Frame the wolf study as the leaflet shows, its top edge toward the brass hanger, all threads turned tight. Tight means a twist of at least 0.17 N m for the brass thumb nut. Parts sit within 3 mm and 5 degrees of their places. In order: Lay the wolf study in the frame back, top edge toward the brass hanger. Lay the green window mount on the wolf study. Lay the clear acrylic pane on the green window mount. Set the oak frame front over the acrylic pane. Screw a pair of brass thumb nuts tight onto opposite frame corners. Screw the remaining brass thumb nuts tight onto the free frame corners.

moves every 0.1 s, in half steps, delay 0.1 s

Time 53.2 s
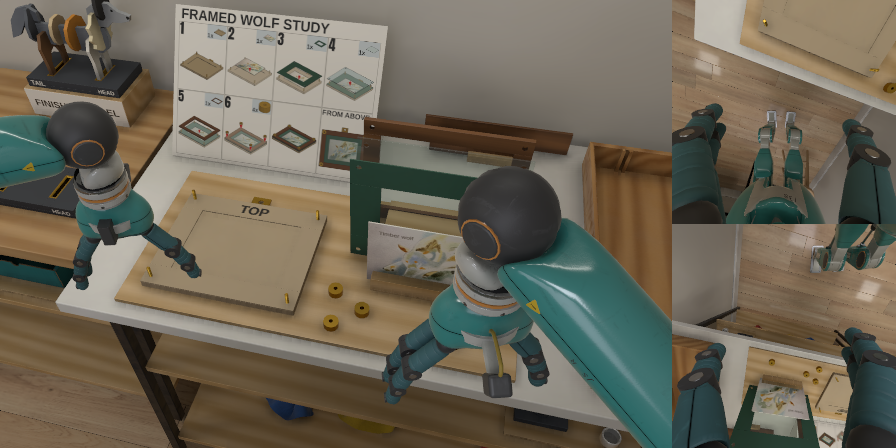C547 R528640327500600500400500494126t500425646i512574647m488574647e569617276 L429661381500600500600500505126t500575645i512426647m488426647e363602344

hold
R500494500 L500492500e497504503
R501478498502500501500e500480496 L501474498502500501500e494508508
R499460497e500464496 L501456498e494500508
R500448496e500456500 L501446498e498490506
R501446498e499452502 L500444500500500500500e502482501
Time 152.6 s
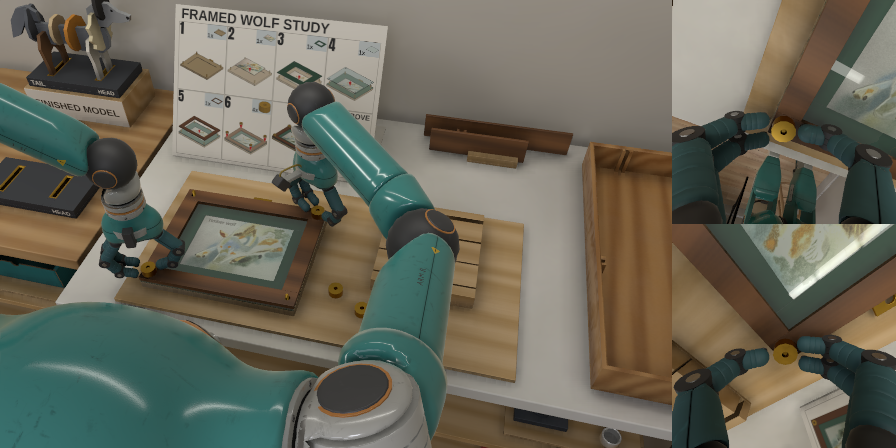C547 R486697445500600500426500567027t500477629i512521630m488522631e524649381 L417699413500600500597500524027t500522629i512478630m488478631e358595404

R503500499499390502500 L498500499500388500500
R502500501500388500500 L498500499500390500500
R502502501500388500500 L498502499500388500500e506496501
R501498503497388501500 L498500499502388501500
R502498501497388501500 L501500498502388501500
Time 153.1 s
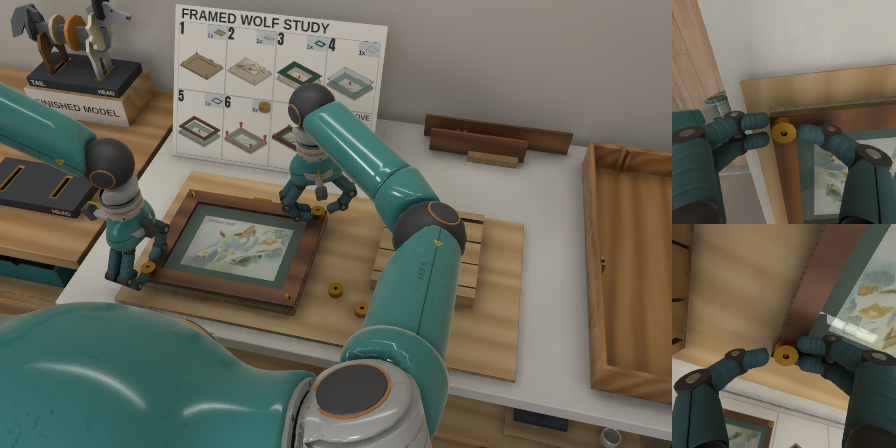C547 R487697445500600500404500470027t500477629i512521630m488522631e526646381 L417699413500600500529500596027t500522629i512478630m488478631e358594404

R502500501499388502500 L499500497500388500500e504496500
R501500503499388502500 L501500498500388500500
R501500503499388502500 L501500498500388500500
R499502502499388502500t500503501i500498501m500497500 L501502498500388500500t500498500i500502500m500503499e492512503
R499502502500388500500t500506501i500496501m500495500 L501502498500388500500t500495500i500504500m500506499
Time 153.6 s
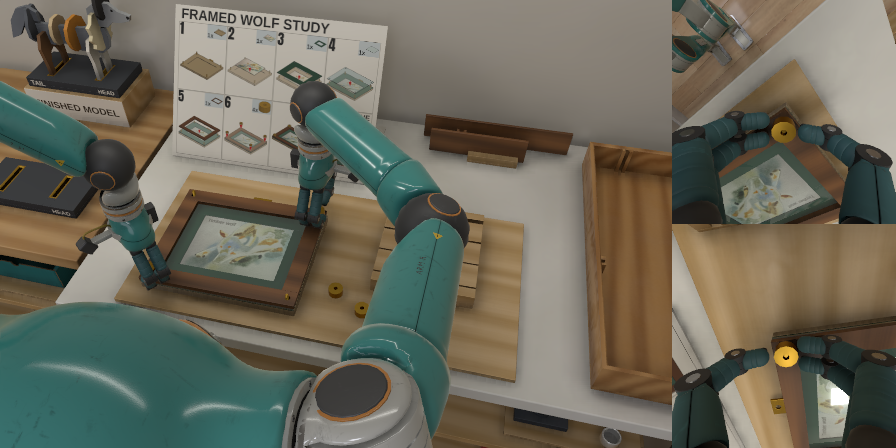C547 R487697445500600500477500403027t500477629i512521630m488522631e526643381 L417699412500600500432500573027t500522629i512478630m488478631e359593404

R499500502500392500500t500505500i500495500m500495499e501484503 L501500498500392500500i500504501
R499500502500426500500t500504500i500495500m500495500 L500500500500426500500i500504501m500505500
R500500500499470502500t500499499i500499499m500499499 L500500500500470500500t500503500i500504500m500499500
Rt500502498i500499499m500497499 L501502498500494500500t500500499i500501499m500502499
R500502500500500500500t500503497i500498498m500497498 Lt500496497i500502498m500504498
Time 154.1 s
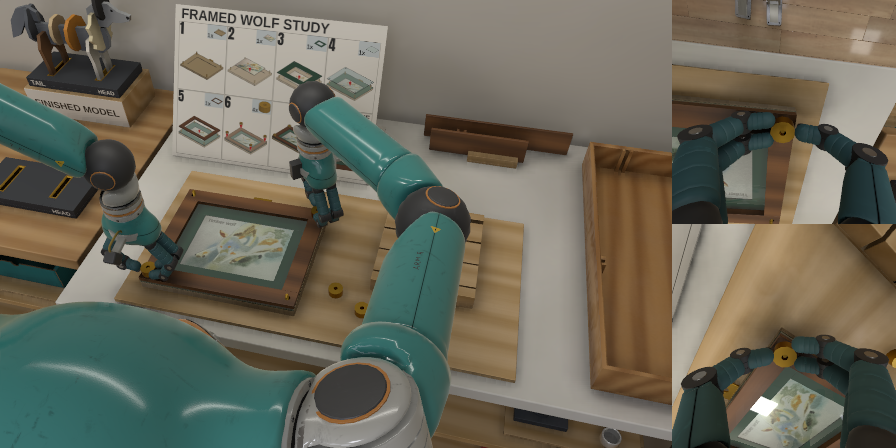C547 R487697445500600500540500408019t500481630i512516630m488518631e526641382 L417699412500600500402500518020t500520629i512484631m488482631e358595404

Rt500502498i500499499m500498499 Lt500493496i500503497m500507497
R500500500500502500500t500503499i500498500m500496499 L500500500500504500500t500493497i500504498
R501500498500536500500t500505498i500497499m500494498 L499500502500536500500t500489495i500507497m500511495
R499502497501580498500t500507498i500496499m500493498 L499500502500576500500t500487493i500509496m500513493
R499502497501604498500t500507497i500496499m500492497 L499500502500600500500t500488494m500513494
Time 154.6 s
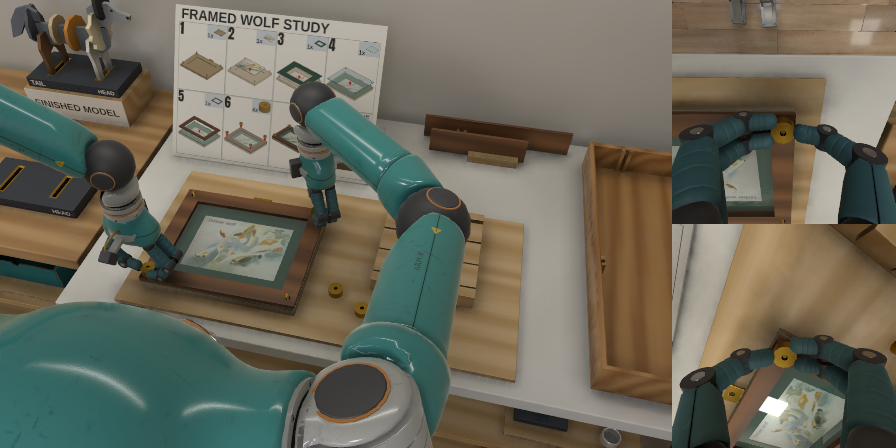C547 R487697445500600500523500403016t500482629i512513629m488518631e526641382 L417699412500600500407500536016t500518628i512485629m488483630e358595404

R499502497501610498500t500507497m500491496 L499500502500606500500t500490495i500507497m500511495e496502500
R499502497501610498500t500509496i500495498m500489496 L499500502500606500500t500489495i500508497m500512495
R498502499503610499500t500511495i500494497m500488495 L499500502500606500500m500512494e500500500
R498504499503610499500t500512494i500492496m500487494 L499500502499608502500t500490495i500507497m500511495
R498504499500610500500t500513492i500491495m500485492 L499500502499608502500t500489494i500508496m500512494
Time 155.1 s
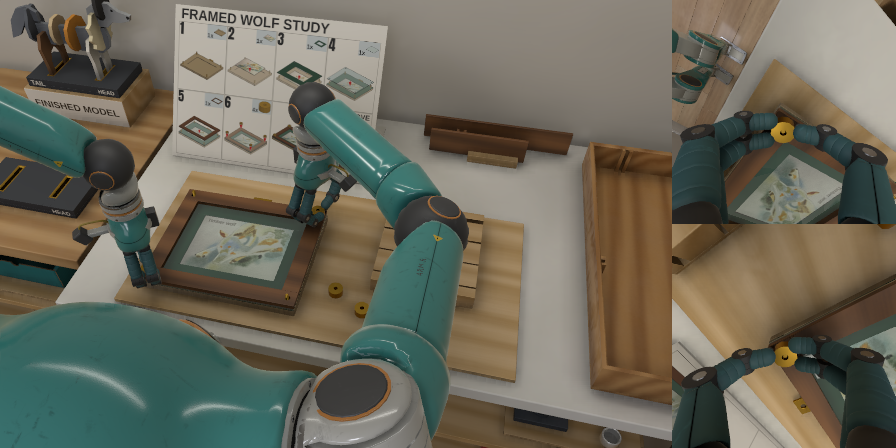C547 R487697444500600500429500429015t500483629i512512629m488518631e526644381 L417699412500600500477500597016t500518629i512486629m488483631e357596404

R497504501500610500500t500515491i500490494m500484492e496508500 L500502500498606499500i500507496m500511494e500502500
R497504501501610498500 L502502501498606499500t500488493i500508495m500512493
R497504501501610498500 L502502501500606500500t500487493i500510495m500514493
R499504502501610498500 L500502500500608500500t500485492i500511494m500515492
R498504504501610498500 L500502500500608500500e502500501
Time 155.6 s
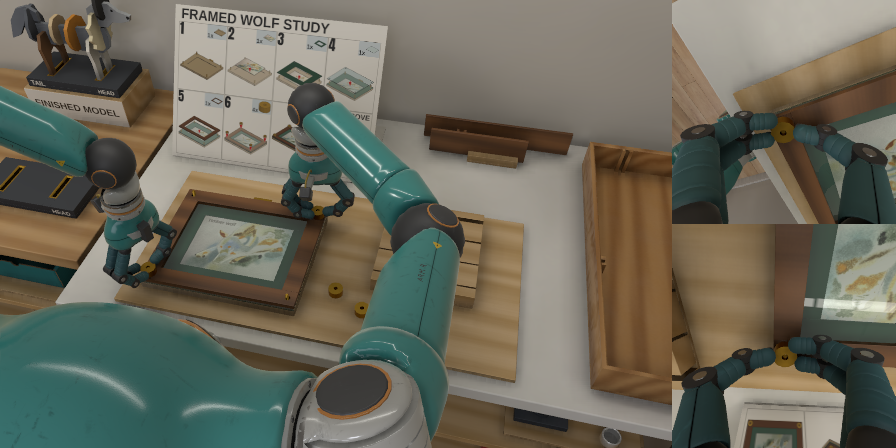C547 R486697444500600500403500523015t500483629i512512629m488518631e525647381 L417699413500600500569500572016t500518629i512486629m488483631e357597404

R498504504501610498500 L500502500498606499500
R501504503501612498500 L500502500498606499500
R501504503501612498500 L501502498500606500500e504502502
R503504503501610498500e492508499 L501502498500608500500
R504504502501610498500 L501502498500608500500
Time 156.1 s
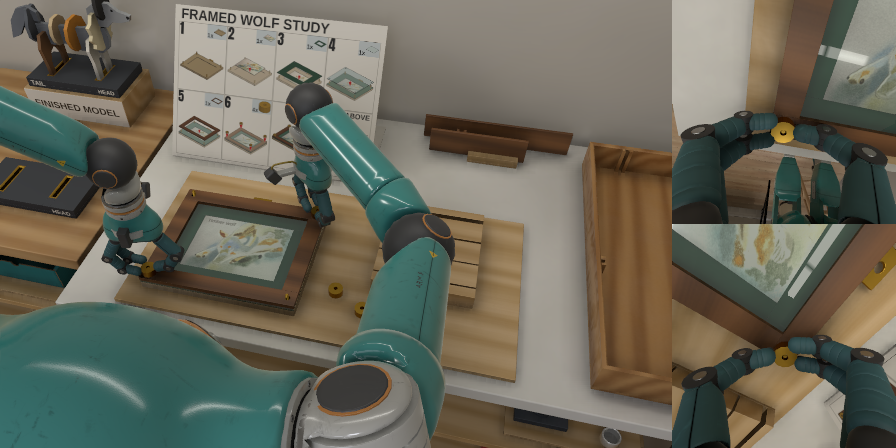C547 R485697444500600500469500595015t500483629i512512629m488518631e523651380 L417699413500600500598500482016t500518629i512486629m488483631e357597404

R504504502499612497500 L499502497500606500500
R504504502499610497500 L499502497500604500500
R506504501501576498500 L500502500500572500500
R507504499500532500500t500515491i500494498m500480490 L500502500500530500500
hold
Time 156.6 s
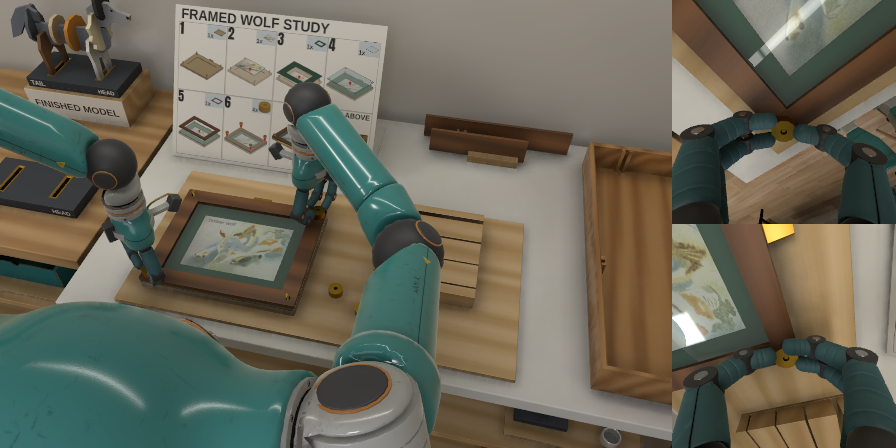C547 R485697445500600501549499587012t500484629i512507626m488519632e519653380 L417699412500600500555500417016t500518629i512485630m488484631e356599404

L500502500500502500500
R500500500500500500500
Li500512493
hold
Ri500499500m500479488
Rm500480489
R504502500500498500500t500507496m500490495
R507506499498492499500t500499500i500501500m500499500 Lt500486493m500513492
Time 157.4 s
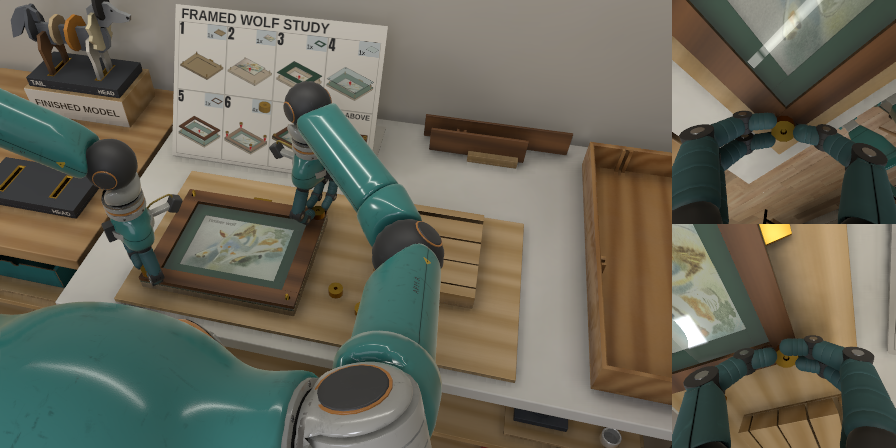C547 R485697445500600500549500587010t500484630i512504626m488519632e519653380 L417699412500600500554500416016t500518629i512485630m488484631e356599404

R508506497498492499500t500498500i500502500m500502500 L502502501500496500500t500493497i500506497m500507497
R508506497t500497500i500503500m500503500 L500502500500490500500t500501500i500500501m500500501
R508504497500496500500t500496500i500505501m500504500 L500502500500490500500t500502500i500498500m500498500
R507498499500492500500t500491500i500516503m500508499 L500502500t500503500i500497500m500497500
R509490499498486499500t500491501i500520504m500509499 L500498500500496500500t500504500i500495500m500496500
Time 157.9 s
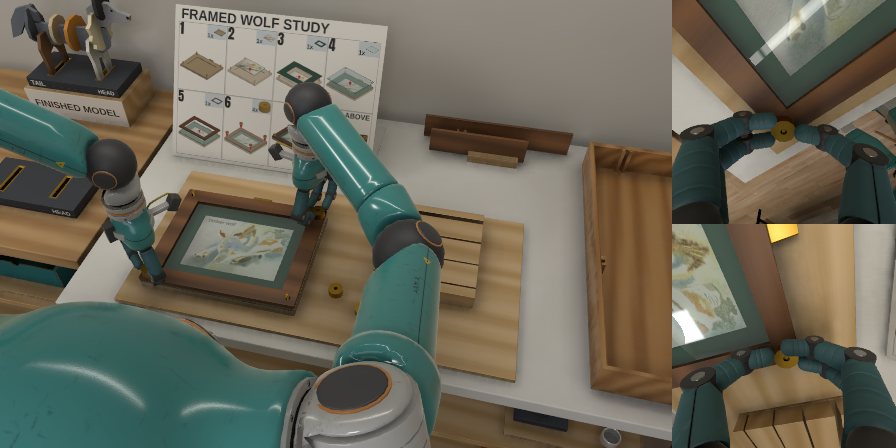C547 R485697445500600500544500590015t500481630i512506625m488522632e520653380 L417699412500600500559500419018t500519629i512485630m488484632e356599404

R512482498500478500500i500525505m500504499 L502494501500494500500t500508500i500491500m500491499
R511480489500466500500t500497500i500516503m500499499 L502488501500488500500
R516480477500456500500i500504501 L502482501500480500500t500504500
R530482461499446502500t500500499i500498500e569488481 L513478499500470500500i500497501
R547488442499436502500e599472471 L529478497500462500500
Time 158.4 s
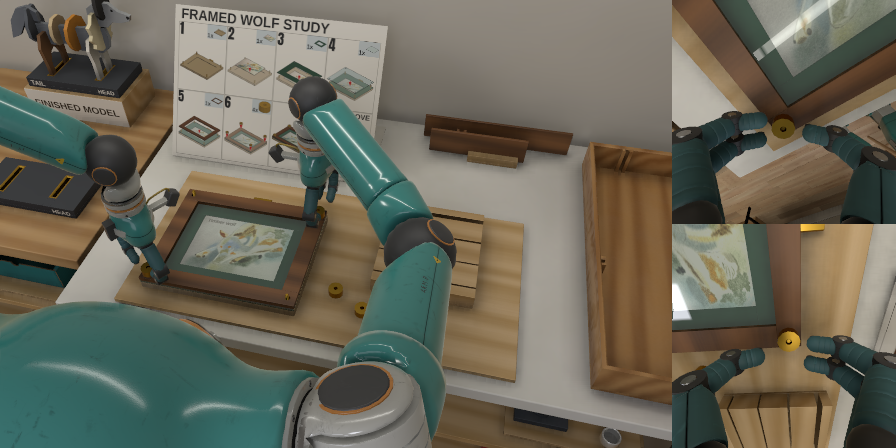C547 R488693442500600500520500598039t500472630i512530630m488527631e524652379 L418697413500600500566500425035t500527629i512476630m488475631e356598404

R560494426499430502500i500498500e612468456 L554484495500452500500
R567498415499426502500e608482441 L579488494500444500500
R569502410497424501500e598494433 L595496491500440500500
R570500408497424501500 L606498491500436500500
R570500408497424501500 L611500491500434500500e613500516
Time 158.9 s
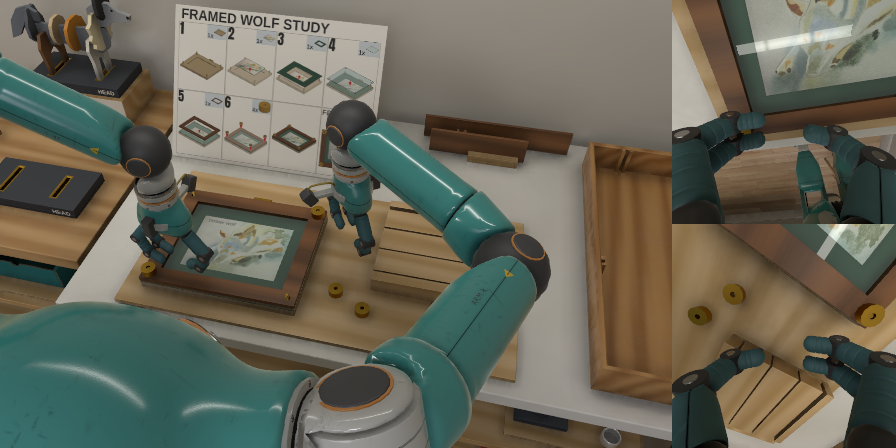C547 R504692422501600501456499590037t500473629i512527630m488526631e552647366 L434693411500600500593500462036t500527629i512474631m488474630e370595408

R569498410497424501500 L613500490500432500500e614502507
R565500413497424501500 L613502490500432500500e611504500
R560502419497424501500 L613502490500434500500
R549508436497424501500 L613500490503434499500
R537510455499422502500 L612498491503432499500
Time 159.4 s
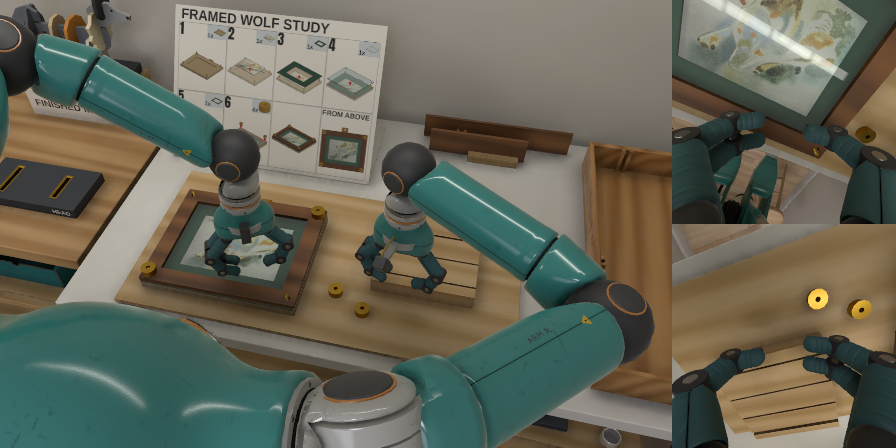C547 R521692398500600500408500540037t500473629i512527630m488526631e572642344 L464693409499600499597501523036t500527629i512474631m488474630e401597410

R523516473499428502500 L606502491501432498500
R510518487498438499500 L597504491500434500500
R502516496498452499500 L579508492500434500500
R500510500500466500500 L559512495501434498500
R500506500500482500500 L533516499501438498500
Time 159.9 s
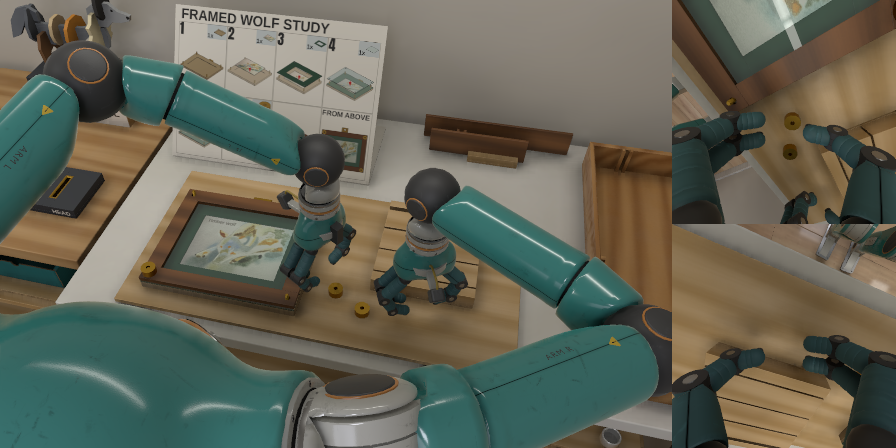C547 R527696391500600500402500480037t500473629i512527630m488526631e576640336 L492693406499600500565501576036t500527629i512474631m488474630e425602403

L515518500503446499500
R499500502 L504516500500458500500e513496490
L500510500500472500500e507496494
L497506501500484500500e501498498
L500502500
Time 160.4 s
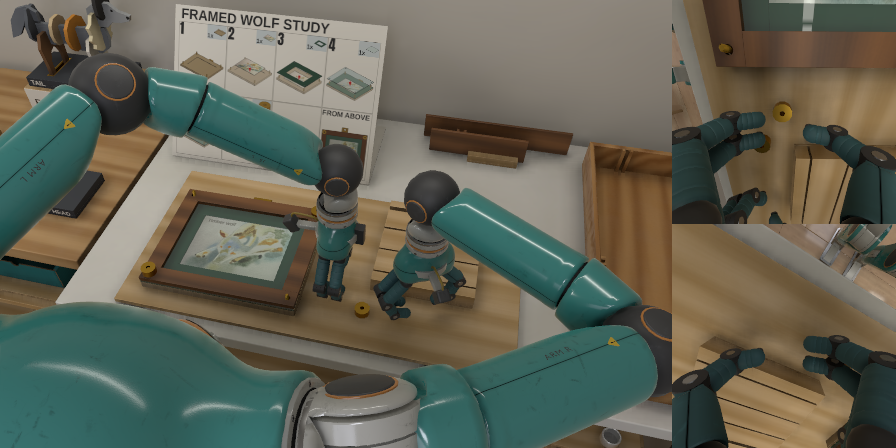C547 R527697392500600500404500472037t500473629i512527630m488526631e576641336 L496697406500600500526500597036t500527629i512474631m488474630e431604400

hold
hold
L498502499
L496510498
L496522500t500497500i500503500m500503500
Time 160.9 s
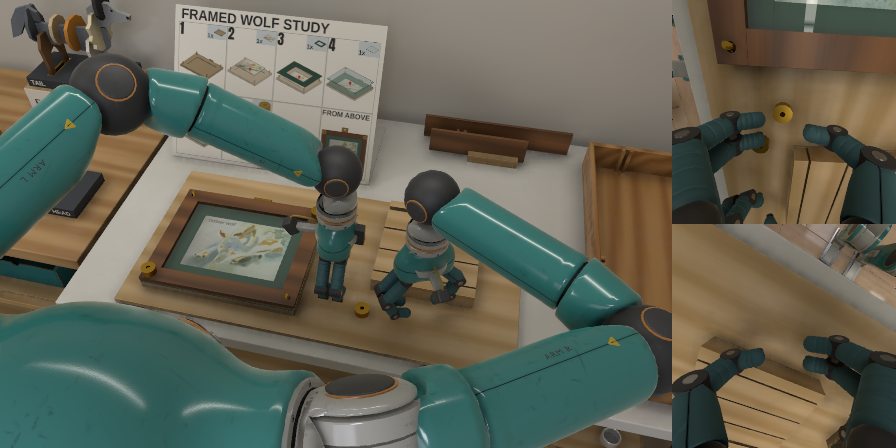C547 R527697392500600500404500472037t500473629i512527630m488526631e576640336 L496698406500600500523500597036t500527629i512474631m488474630e431603400

L496530500t500496499i500502499m500502499
L496532500t500497500i500502500m500503500
L496528498t500498500i500501500m500501500
L498522499t500496499i500504499m500503499
L500514500t500500501i500501500m500501500
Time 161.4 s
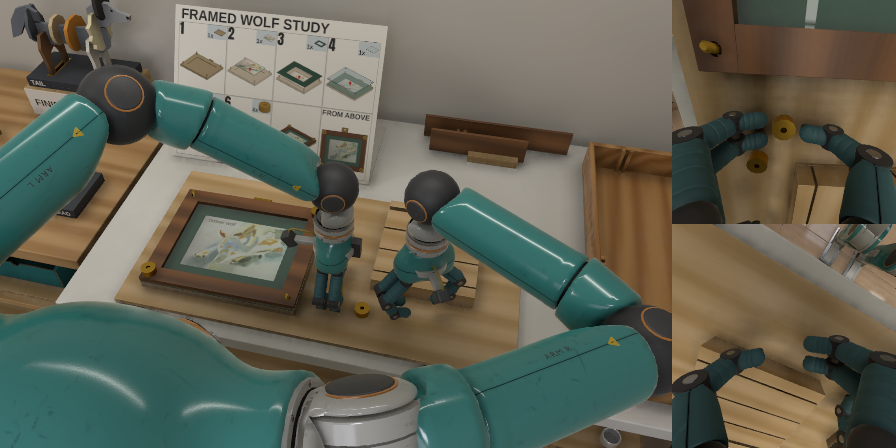C547 R527697392500600500404500472037t500473629i512527630m488526631e576640336 L495706406500600500523500597030t500524629i512477630m488476630e432608400

L500508500t500499500i500502500m500502500
L500504500t500499501i500503501m500502501
L500504500500502500500t500497501i500504501m500504501
L500504500500504500500i500505501m500504501
Lt500496500i500505500m500505500
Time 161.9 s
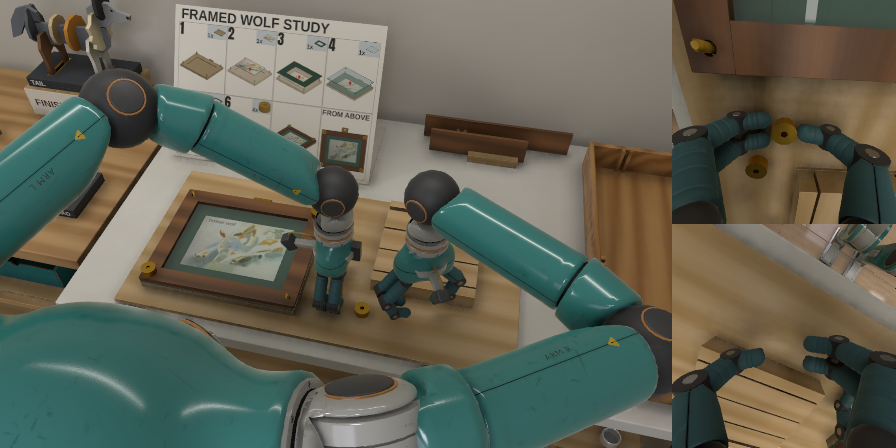C547 R527696392500600500404500472037t500473629i512527630m488526631e576640336 L495707406500600500524500597024t500521629i512480631m488479630e432609400

L499504502500502500500i500505500m500505500
Lt500497500m500505500
Lt500501500i500501500m500501500
Lt500498499i500502499m500502499
Lt500495497i500504498m500504498
L500494500500496500500t500493496i500505497m500505497
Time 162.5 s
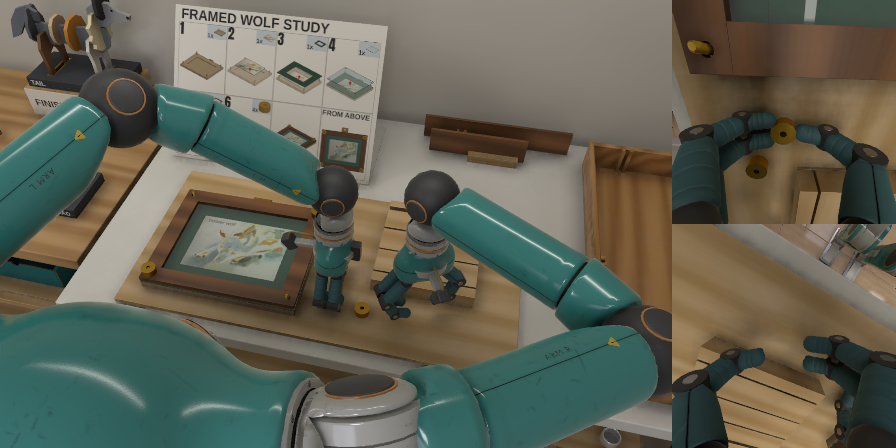C547 R527697392500600500404500472037t500473629i512527630m488526631e576640336 L495707406500600500525500597018t500519629i512484630m488484630e432609401

R500500500500498500500 L500482500500490500500t500494497
R500496500500494500500 L500462500500482500500t500494498i500507498m500506498
R500494500500490500500 L499448502500476500500
R500490500500482500500 L490442509500466500500m500507497
R498486499500472500500 L477444518500456500500t500493497i500507497
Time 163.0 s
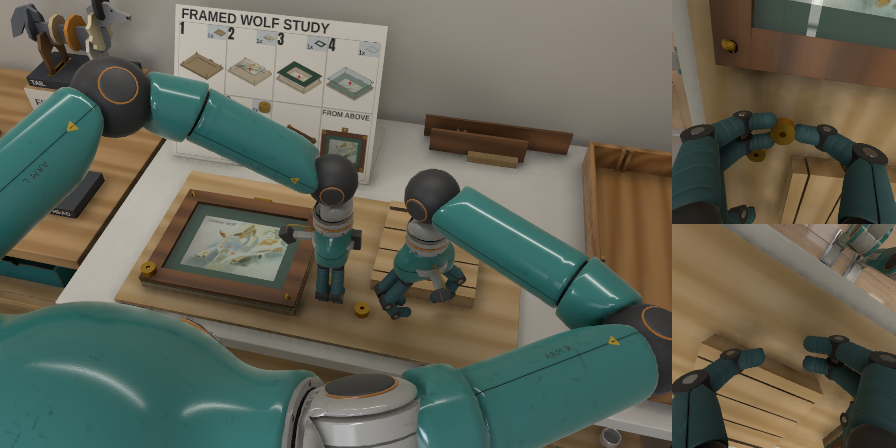C547 R527696392500600500405500468037t500473629i512527630m488526631e576640336 L495700406500600500513500599016t500518629i512485631m488484631e431603400

R488484503500460500500 L460454533500448500500
R473486506499450502500 L444470546499440502500
R453490513499440502500 L427486558499432502500
R436492518500430500500 L415496568500428500500
R427498519500424500500 L408500572500428500500
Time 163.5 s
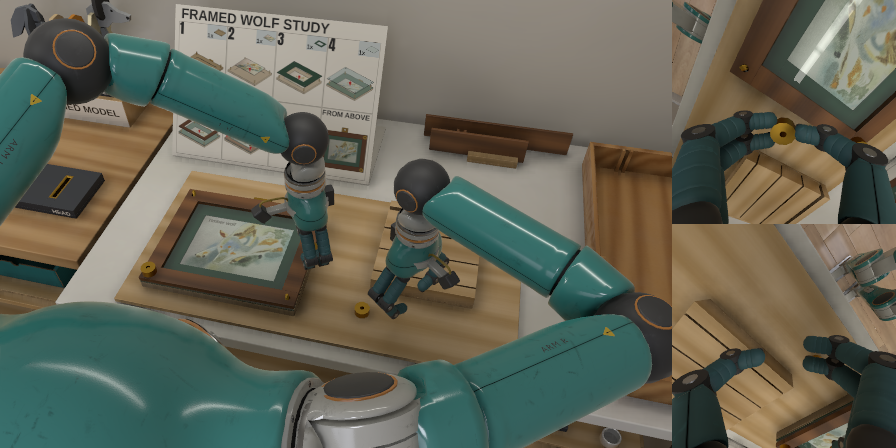C547 R521692393500600500425500434037t500473629i512527630m488526631e574640340 L483689416500600500462500593016t500518629i512485631m488484631e420593402

R429504518500420500500 L409500570500426500500
R446512514500416500500 L411500571501426503500
R466514509500418500500 L413500572501426503500
R483516504499426502500 L411500571502428501500e439506515
R494516499499438502500 L411500571500428500500e437510515
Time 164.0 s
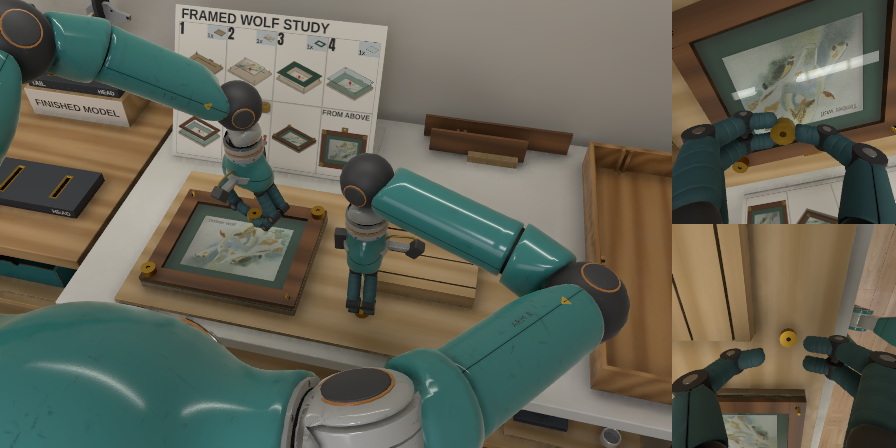C547 R506694397500600500490500400037t500473629i512527630m488526631e566643353 L458689435500600500412500547016t500518629i512485631m488484631e404589406

R500512500500454500500 L409502570500426500500e449506509
R502508501500470500500 L415498568502428501500
R500504500500486500500 L422500560502436501500
L434502552499446502500
R500500500 L451500538500460500500
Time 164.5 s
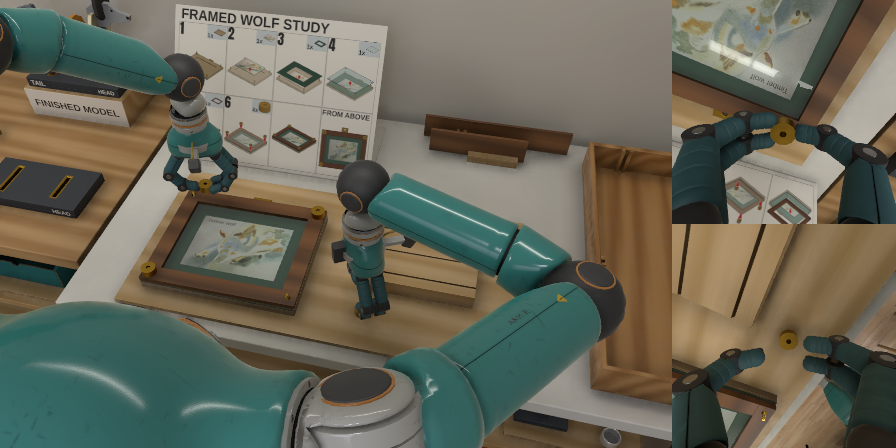C547 R505697397500600500528500404037t500473629i512527630m488526631e565643353 L435689453500600500401500483016t500518629i512485631m488484631e391591409

L470500524502474501500
L486500512502488501500
L497500503
hold
hold
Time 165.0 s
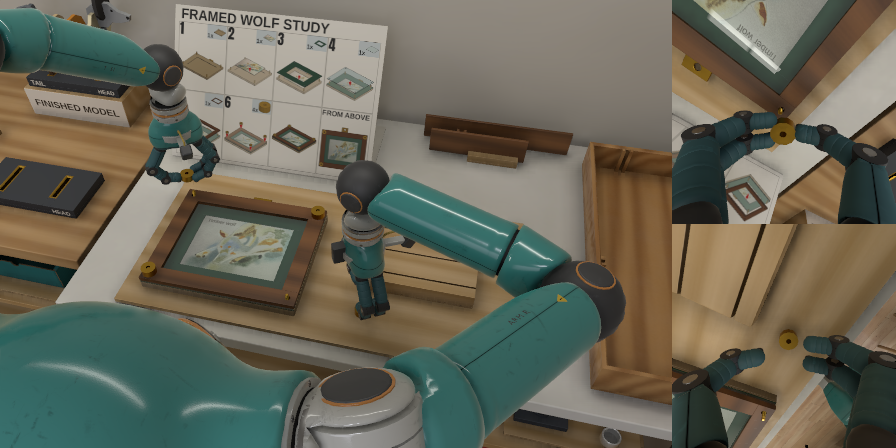C547 R505697397500600500528500404037t500473629i512527630m488526631e565643353 L427690459500600500408500462016t500518629i512485631m488484631e388593409

R502512496 L500500500500500500500
R501524494t500503500i500496500m500497500
R501532492t500501500i500499500m500498500
R499534493t500502500i500498500m500497500 Lt500494498i500507496
R500530496t500501499i500499500m500498499
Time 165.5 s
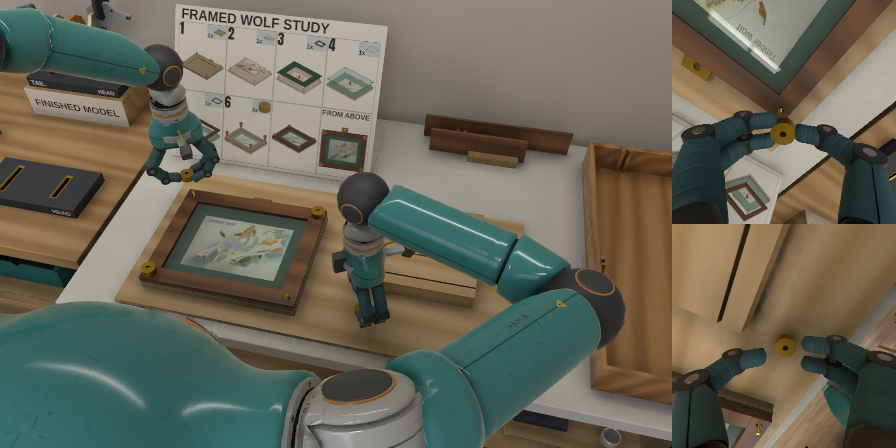C547 R505702396500600500528500404033t500474629i512525630m488524631e566646352 L427690459500600500408500462016t500518629i512485631m488484631e388593409

R501522498t500504498i500496499m500496498
R500514500t500500499i500499500m500499500
R498510499t500502500i500498500m500497500
R500506500t500505502i500496501m500496501
R500502500500502500500t500504501
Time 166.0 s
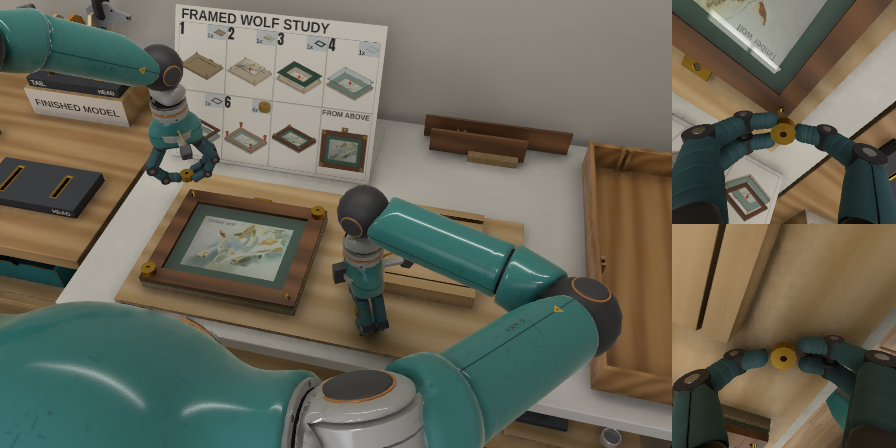C547 R505706395500600500528500404028t500476628i512522630m488521630e565648351 L427689459500600500408500462016t500518629i512485631m488484631e388593409

Rt500504501i500496501m500496501
R500504500500502500500t500503500i500495500m500495500
Rt500503500i500495500
Rt500503500m500499500
Rt500501499i500500499m500498499
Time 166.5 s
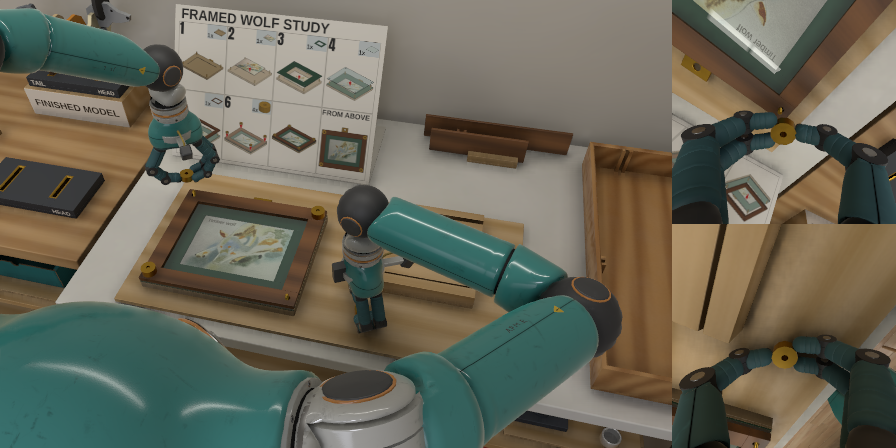C547 R505706396500600501526501404019t500480630i512516631m488517631e565648351 L427690459500600500408500462016t500518629i512485631m488484631e388593409

R501504498t500504497i500498498m500496498
R501502498t500506496i500496497m500494497
R501494498498498499500t500506497i500496498
R500482500500494500500t500506498i500495499m500493498 L500498500
R499466502500486500500
R499452502500480500500t500506498
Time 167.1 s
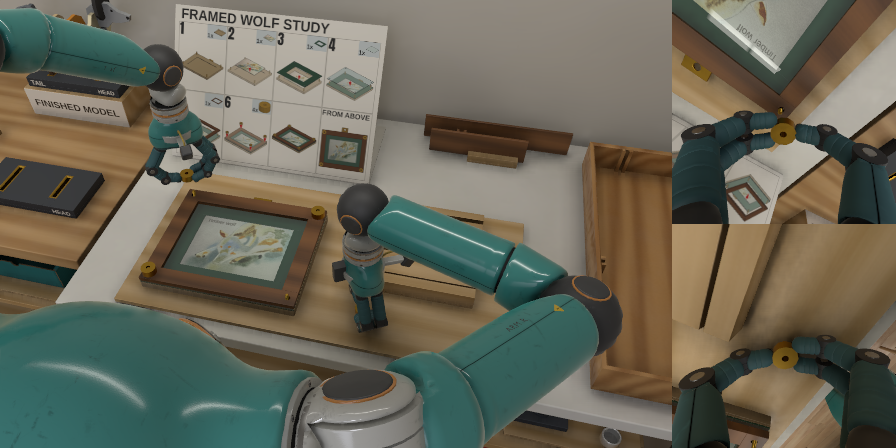C547 R505705395500600500528500404017t500482628i512516630m488516630e566647352 L427690459500600500408500462016t500518629i512485631m488484631e388593409

R495444502500476500500t500507498i500494498m500492497
R484442502500470500500
R464452504500462500500
R443466506500456500500
R424484509497452501500
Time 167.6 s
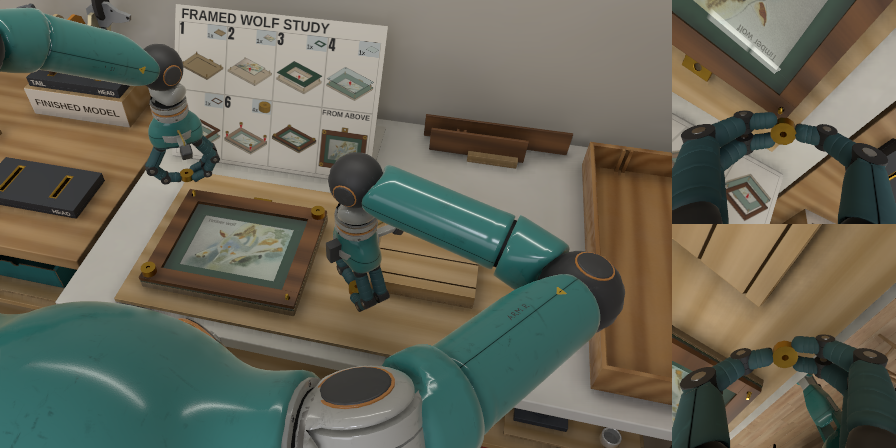C547 R501691396500600501552500415016t500482629i512515631m488516631e564641356 L427689459500600500408500462016t500518629i512485631m488484631e388593409

R411494510497448501500
R412498508500452500500
R423498508502458501500e445490548
R446500505502470501500e462478534
R466500503500482500500e476480520
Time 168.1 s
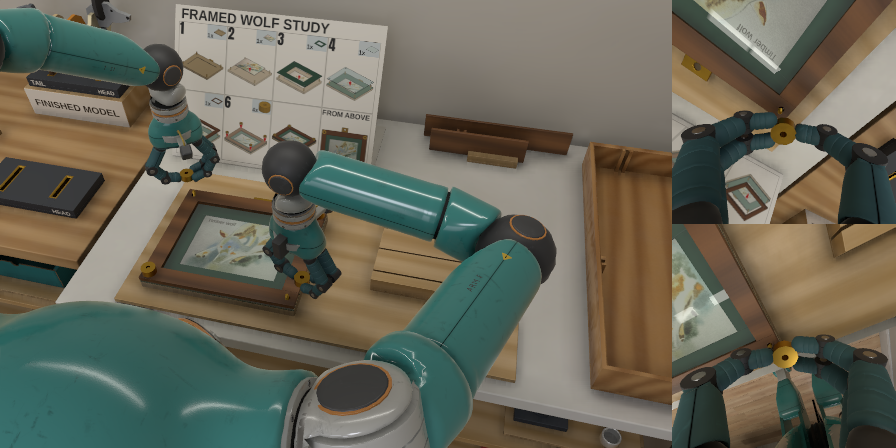C547 R480689398500600500584500445016t500482629i512515631m488516631e549640371 L427689459500600500408500462016t500518629i512485631m488484631e388593409

R484500502499492502500e487490510
hold
hold
hold
R500510500 L503512499
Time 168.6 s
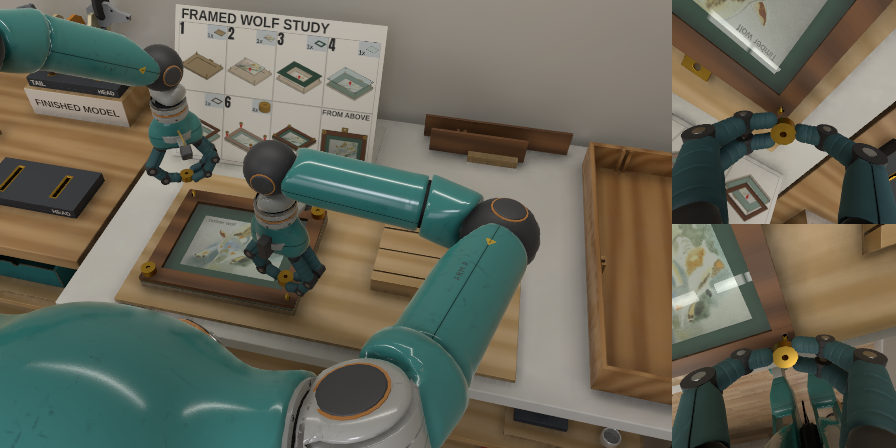C547 R475689398500600500588500453016t500482629i512515631m488516631e545638374 L427689459500600500408500462016t500518629i512485631m488484631e388593409

R500520500 L507524499
R501526498i500494496m500492495 L508528497
R501526498 L507524499
R501522498 L503522499
R500518500 L500518500
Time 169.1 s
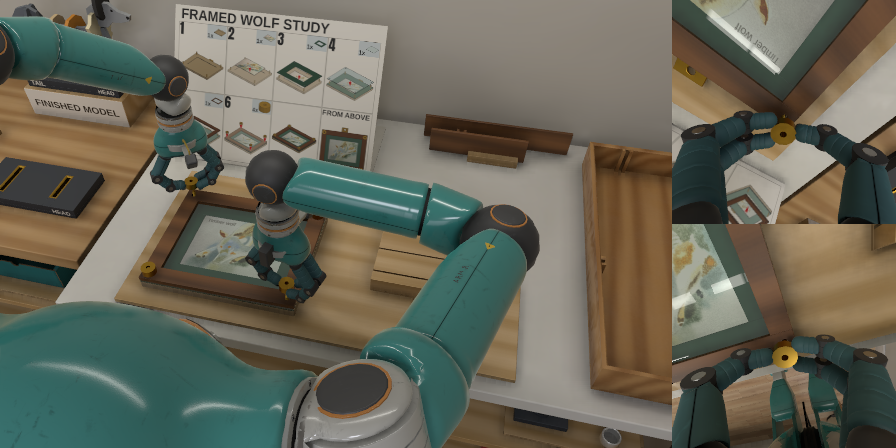C547 R475694398500600500588500452016t500482629i512515631m488516631e545641373 L429695459500600500408500462016t500518629i512485631m488484631e389596410

R500512500 L500514500
R500510500 L500510500
R500508500 L500506500
R500506500501498498500 L500506500t500494498i500508495m500507496
R500506500
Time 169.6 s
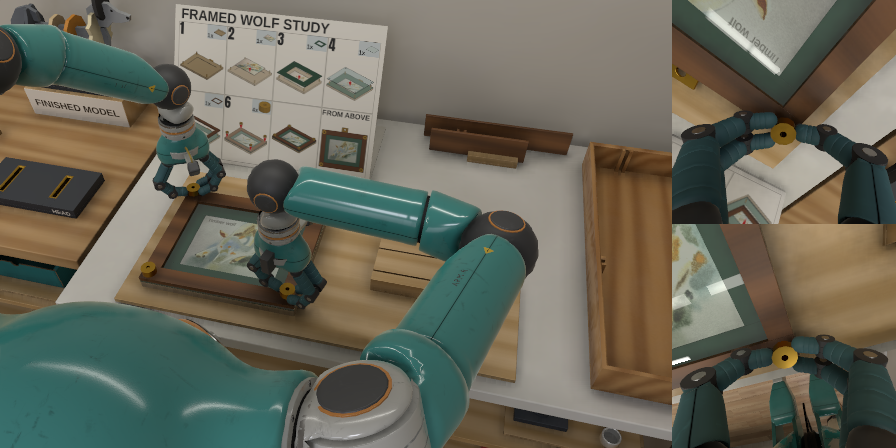C547 R475697398500600500588500452016t500482629i512515630m488515631e545642372 L429698459500600500408500462016t500518629i512485631m488484631e390598411

R500504500500500500500
hold
hold
R500504500500522500500
R498504499500544500500
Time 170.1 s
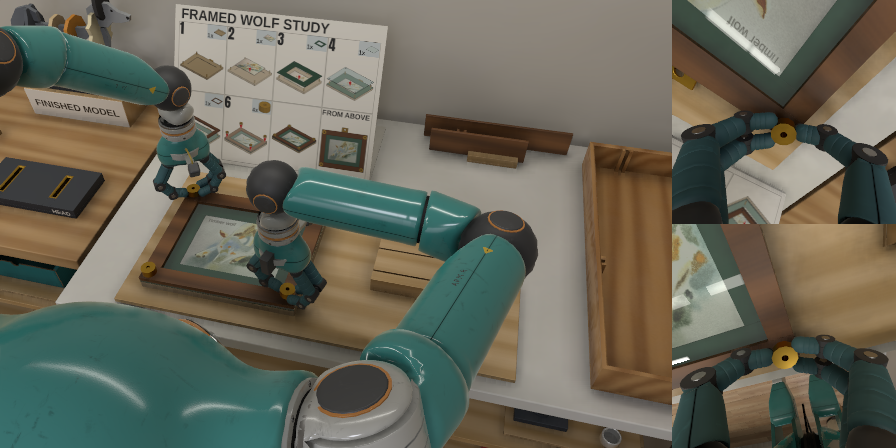C547 R475697398500600500588500453016t500482629i512515630m488516630e545642372 L429699459500600500408500462016t500518629i512486630m488485630e390598411

R499504497500554500500
R498506499500552500500
R498506499500544500500
R496508498500532500500
R496508498500518500500
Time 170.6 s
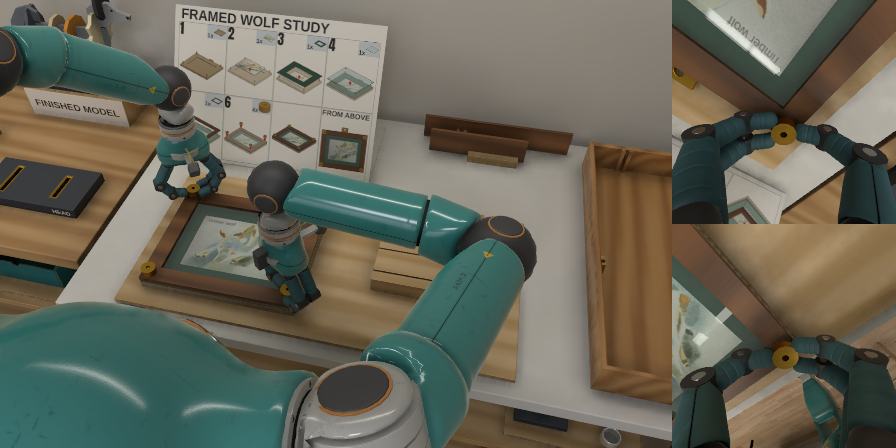C547 R476697398500600500561500421016t500482628i512516630m488516630e545644372 L429699459500600500408500462016t500518629i512486630m488485630e390598411

hold
hold
hold
R498502499
R499498497
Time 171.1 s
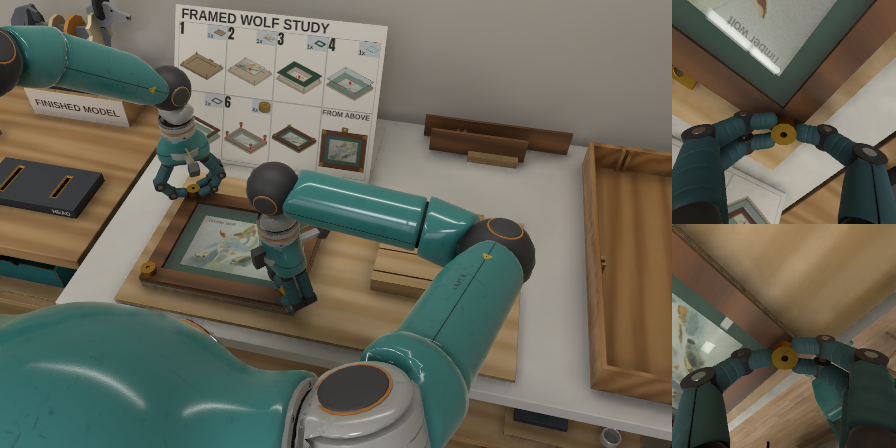C547 R475698398500600500555500416015t500482629i512515629m488514629e545645372 L429699459500600500408500462016t500518629i512486630m488485630e390598411

R499498497
hold
Rt500504499i500496499m500496499
hold
hold
